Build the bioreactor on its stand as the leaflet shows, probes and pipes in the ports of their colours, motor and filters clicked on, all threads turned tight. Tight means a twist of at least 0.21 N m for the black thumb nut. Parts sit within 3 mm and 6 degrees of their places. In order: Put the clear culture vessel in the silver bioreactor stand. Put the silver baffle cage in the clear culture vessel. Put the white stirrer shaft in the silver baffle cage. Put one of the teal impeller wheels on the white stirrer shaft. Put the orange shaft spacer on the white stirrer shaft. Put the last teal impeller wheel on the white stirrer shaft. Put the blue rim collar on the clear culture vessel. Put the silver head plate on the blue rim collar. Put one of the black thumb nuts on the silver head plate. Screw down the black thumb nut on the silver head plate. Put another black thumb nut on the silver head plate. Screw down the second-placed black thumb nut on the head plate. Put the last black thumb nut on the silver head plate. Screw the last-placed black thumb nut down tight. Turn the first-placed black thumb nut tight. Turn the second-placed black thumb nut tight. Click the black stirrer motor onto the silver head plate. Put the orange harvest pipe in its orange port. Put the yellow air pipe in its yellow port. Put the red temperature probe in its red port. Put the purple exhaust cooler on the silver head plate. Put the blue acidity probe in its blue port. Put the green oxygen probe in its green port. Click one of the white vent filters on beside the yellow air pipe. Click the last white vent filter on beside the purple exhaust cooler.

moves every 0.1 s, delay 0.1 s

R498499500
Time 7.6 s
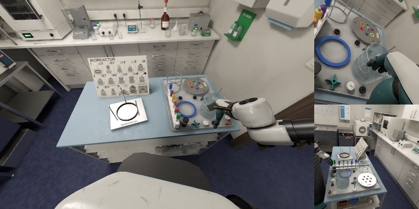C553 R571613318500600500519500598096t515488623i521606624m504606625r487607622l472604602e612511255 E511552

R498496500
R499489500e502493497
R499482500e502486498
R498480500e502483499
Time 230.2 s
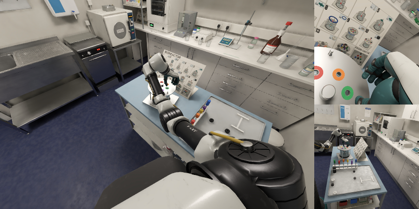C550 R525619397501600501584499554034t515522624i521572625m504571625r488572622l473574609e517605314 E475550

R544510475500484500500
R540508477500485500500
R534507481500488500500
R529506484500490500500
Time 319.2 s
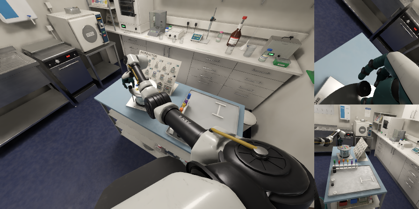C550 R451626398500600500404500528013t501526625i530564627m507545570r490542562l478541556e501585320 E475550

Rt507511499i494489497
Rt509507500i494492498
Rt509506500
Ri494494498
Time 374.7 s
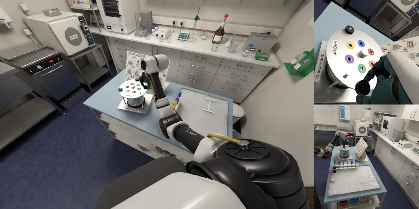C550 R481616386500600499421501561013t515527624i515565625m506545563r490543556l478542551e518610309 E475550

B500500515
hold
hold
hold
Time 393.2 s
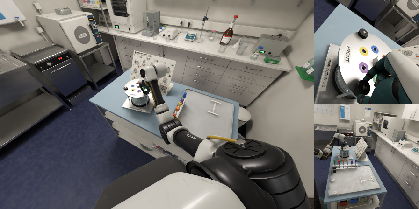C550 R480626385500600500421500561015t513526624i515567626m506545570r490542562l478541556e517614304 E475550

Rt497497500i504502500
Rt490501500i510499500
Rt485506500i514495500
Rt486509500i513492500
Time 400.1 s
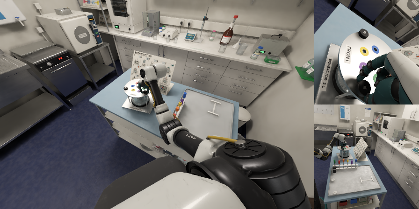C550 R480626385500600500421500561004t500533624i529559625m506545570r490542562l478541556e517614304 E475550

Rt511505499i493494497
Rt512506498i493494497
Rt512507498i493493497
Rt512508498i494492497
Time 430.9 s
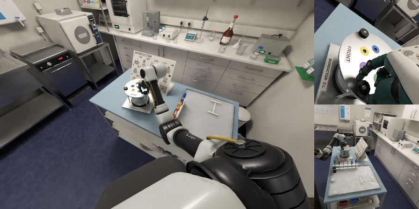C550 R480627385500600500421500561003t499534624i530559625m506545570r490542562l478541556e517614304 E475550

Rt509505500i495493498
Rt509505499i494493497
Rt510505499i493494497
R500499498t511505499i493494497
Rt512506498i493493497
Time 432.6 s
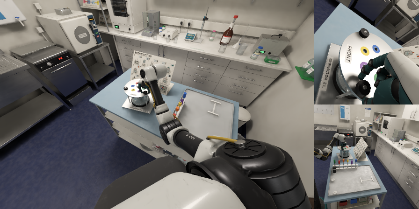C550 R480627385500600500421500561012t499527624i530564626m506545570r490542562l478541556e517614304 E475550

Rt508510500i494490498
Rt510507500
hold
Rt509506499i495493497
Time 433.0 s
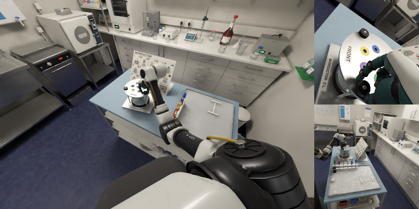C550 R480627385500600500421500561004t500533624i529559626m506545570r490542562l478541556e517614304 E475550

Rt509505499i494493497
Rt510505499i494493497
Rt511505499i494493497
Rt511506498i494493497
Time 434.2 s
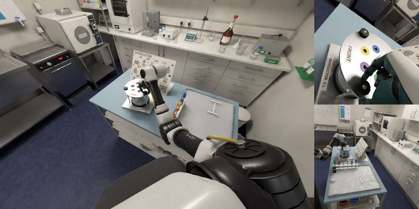C550 R480627385500600500421500561018t508524624i521568625m506545570r490542562l478541556e517614304 E475550

Rt490507500i510493500
Rt494508500i506493500
Rt500508500i500492499
Rt506510500i495491498
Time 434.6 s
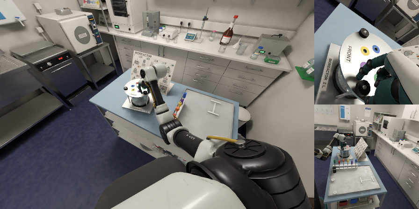C550 R480627385500600500421500561007t497531624i532561625m506545570r490542562l478541556e517614304 E475550

Rt509510499i494490497
Rt509505500i495493498
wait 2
Ri496493498
hold
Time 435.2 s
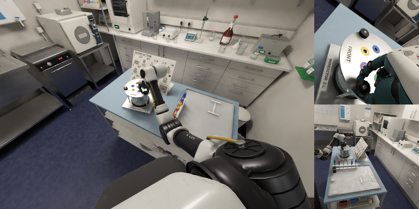C550 R480627385500600500421500561003t500534624i529559625m506545570r490542562l478541556e517614304 E475550

Rt509504500i496493498
Ri496494497
hold
Ri496493497
Rt505506499i497493498
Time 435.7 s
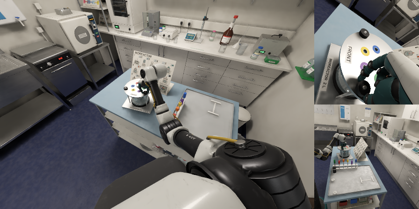C550 R480627385500600500421500561005t501533624i527560625m506545570r490542562l478541556e517614304 E475550

Rt502500499i500499499
Rt499496500i503503500
Rt499495500i502504500
Rt503493500i498505500
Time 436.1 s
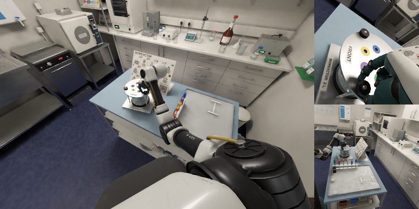C550 R480627385500600500421500561007t501531623i528562625m506545570r490542562l478541556e517614304 E475550

Rt508493500i492506500
Rt512494500i488505500
Rt499500500i501500500
Rt501501500i499500500m500499501r500500501
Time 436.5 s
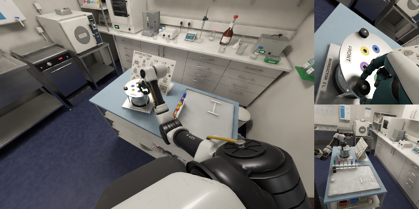C550 R480627385500600500421500561018t508523624i521569625m506545570r490542562l478541556e517614304 E475550

Rt506500501i495502500m500499504r500498504l500500502
Rm500499504
Rt505496500i496505500r500499503
Ri499504500l501498502
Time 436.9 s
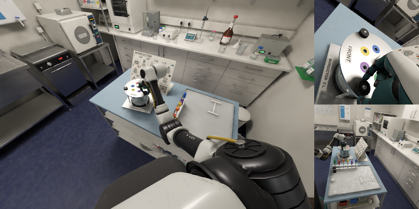C550 R480627385500600500421500561019t513523624i516570625m506544573r490540565l478541558e517614304 E475550

hold
Rl500499501
hold
hold
R500498499500494500500
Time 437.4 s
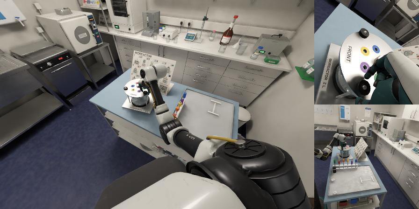C550 R480627385500600500421500561024t514520624i516574625m506544574r490540566l478539559e517614304 E475550

R500498499500487500500l501500500
R500498499500481500500
R499498498500476500500
R500498498500472500500
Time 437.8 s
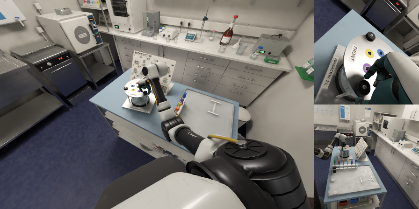C550 R480627385500600500411500545024t514520624i516574625m506544574r490540566l479539559e519613307 E475550

R499498498500471500500
R500498498500473500500
R499498498500475501500
R500498499500479501500
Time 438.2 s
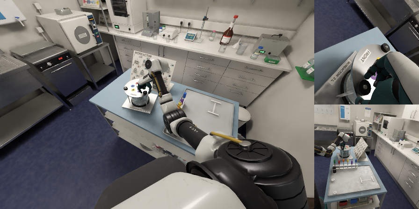C550 R480627385501600500400501507024t514520624i516574625m506544574r490540566l479539559e521607313 E475550

R500498499500483500500
R500498498500487500500
R499498498500490500500
R500498498500494500500
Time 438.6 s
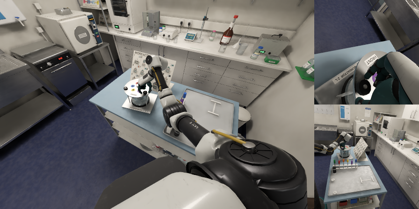C550 R480627385500600500401500484024t514520624i516574625m506544574r490540566l479539559e521601318 E475550

hold
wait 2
Rt501504500i500496500
hold
Ri499496500
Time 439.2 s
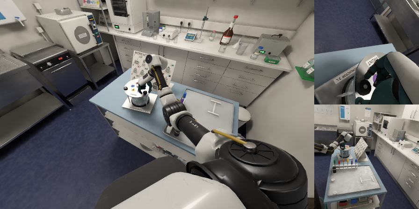C550 R480627385500600500402500481023t515521624i516573625m506544574r490540566l479539559e521600319 E475550

Rt500503500i499496500
Ri500495500
Rt500503500i500495500
Rt500503501i500499500
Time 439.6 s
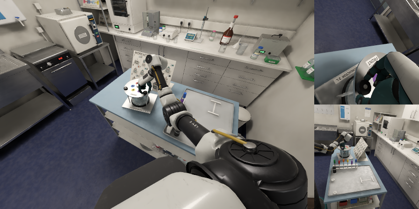C550 R480627385500600500402500481016t515525624i515569626m506543574r490540566l479539559e521600319 E475550

hold
Rt500504500
Rt501512496i502485496m500500499r500500499l500500499
Rt502525491i504471490m500500497r500500497l500500497
Rt504535484i507462482
Rm500500497r500500497l501500497
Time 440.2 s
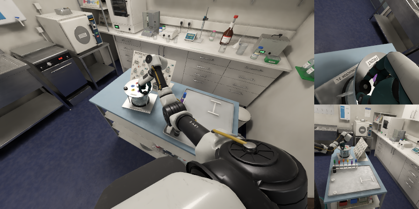C550 R480627385500600500402500481011t516529624i515566625m506544573r490540565l479539558e521600319 E475550

Rm500500497r500500497
Rt503535484m500500497l501501498
Rm500500497r500500497l500500498
hold
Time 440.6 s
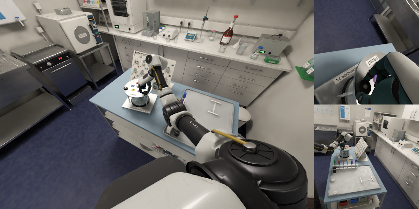C550 R480627385500600500402500481010t516530624i515566625m507544569r491540561l479540555e521600319 E475550

R499498498500501500500i507463482m500500497r499500497l500500498
R499498498500507500500
R499498498500515500500m500500497r500501498l500501498
R499498498500519500500
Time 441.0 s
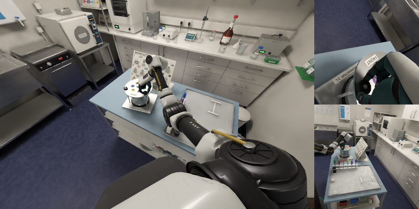C550 R480627385500600500401500487010t515530624i515566625m507544565r490540558l479540552e521601318 E475550

R499498499500520500500
R499498499501520499500t507535484m500501499r499501499l500501499
R500498500501520499500
R500498500500520500500t511535484i506464483r499502499
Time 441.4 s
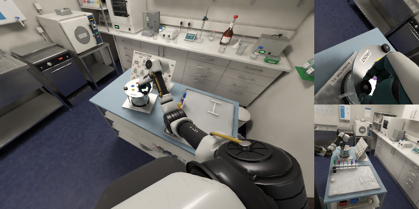C550 R480627385500600500401500515010t510529624i517565625m507544563r490541557l478541551e522607314 E475550

R500498500500520500500
R500498500501520500500
R501498500501520499500
R501498500500515499500
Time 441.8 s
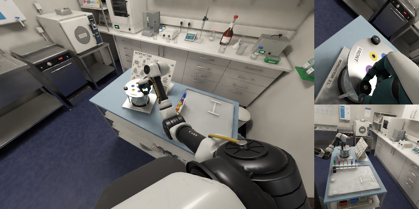C550 R480627385499600500409499541011t511529624i516564625m507545563r490543556l478542551e521612309 E475550

R501498500500510499500t511536483i506465483
R501498500500508500500
R501498499501507500500
R501498499501507499500t512536483
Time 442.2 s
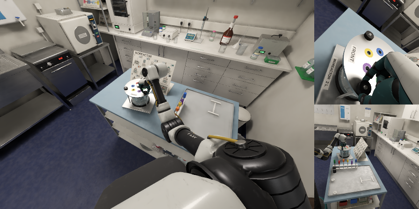C550 R480627385499600500416500554010t511529624i517564625m507545563r490543556l478541551e519614306 E475550

R500498499500507499500
R500498499500507499500
R501498499500507499500t513536483
R501498499500507500500
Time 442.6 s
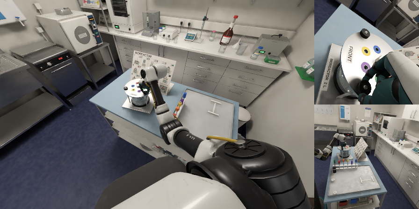C550 R480627385500600500421500561010t512529624i517564625m507545563r490543556l478541551e518615304 E475550

R501498499500507500500
R500498499500507499500
R500498499500508499500
R500498499500513499500t513536483
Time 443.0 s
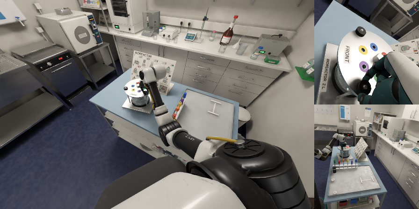C550 R480627385500600500427500568010t513529624i517565625m507545563r490543556l478542551e517615302 E475550

R500498499500517500500
R500498499501515500500
R500498498501510499500
R500498498500508499500
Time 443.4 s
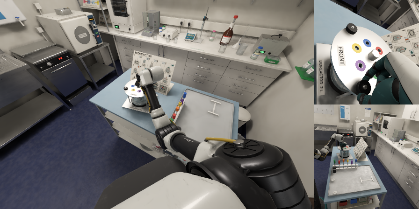C550 R480627385499600500441499581011t513529624i517565625m507545563r490543556l478542551e513616299 E475550

R500498499500507499500t514537482i505466483
R500498499500507500500
R500498498500507500500
R500498498500508500500
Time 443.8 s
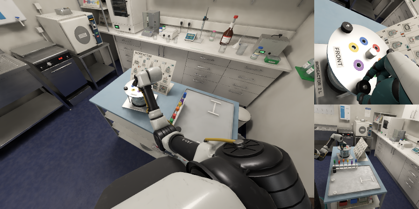C550 R480627385500600500449500586011t515529624i516565625m507545563r490543556l478542551e511616298 E475550

R500498499500508499500
R500498498500507499500
R500498498500507500500
R500498498500508500500
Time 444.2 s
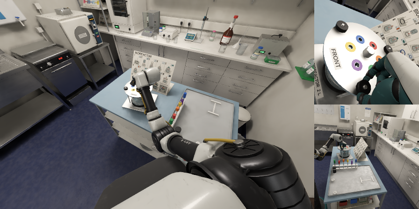C550 R480627385500600500456500590011t515529624i516565625m507545563r490543556l478541551e509616297 E475550

R500498498500507500500
R500498498500500500500
hold
hold
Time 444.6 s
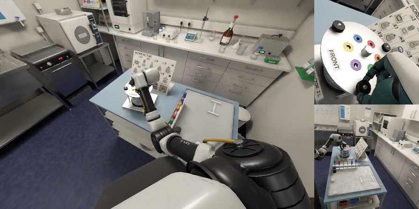C550 R480627385500600500460500592011t515529624i516565625m507545563r490543556l478541551e508616296 E475550

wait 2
Rt513536484i506467485
Rt507518495i502483495
Rt500499500i501500500
Rt500498500i500502500
Rt501496500i500504500
Rt501491500i500508500m500499503r500499502l500499502
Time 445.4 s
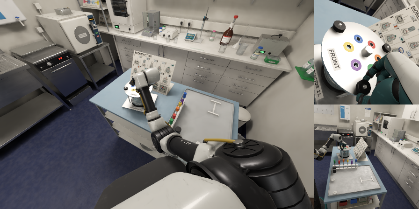C550 R480627385500600500460500591014t515527624i516567626m507545563r490543556l478541551e508616296 E475550

Rt500493500i499508499m500499507r500499504l500499503
Rt500496500i499503500m500498507r501497505l501498506
Rm500500506r500499506l500500504
Rt500501500i500498500m500500504l500500502
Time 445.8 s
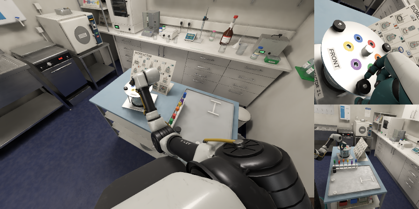C550 R480627385500600500460500592024t515520624i515575625m507543569r490541560l478540554e508616296 E475550

R499498499m500501503r500501503l500500502
Rr500500502
Rr500500502
Rl501500501
R499496498t500497500i500503500l501500501
R499486498
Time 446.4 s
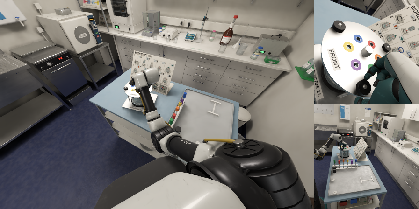C550 R480627385500600500460500592023t515521624i515573625m507544574r490541566l478540558e508616296 E475550

R502475501500499500500l500499501
R513471511500496500500m500500501
R525475522500492500500
R536484532500489500500
